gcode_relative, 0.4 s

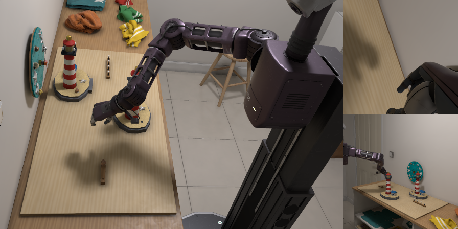R 570 -184 128, 10 -39 -91, 96 26 0, 18, tips 12 18 104, 13 60 106, 6 37 63, -8 33 56, -18 33 50. Base. Camera 578 793 1032, -20 -74 -64, -98 12 17

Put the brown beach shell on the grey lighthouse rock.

G91 G1 X-13.5 Y72.4 Z-44.9 A-8.8 B-2.3 C-1.5 S18.1
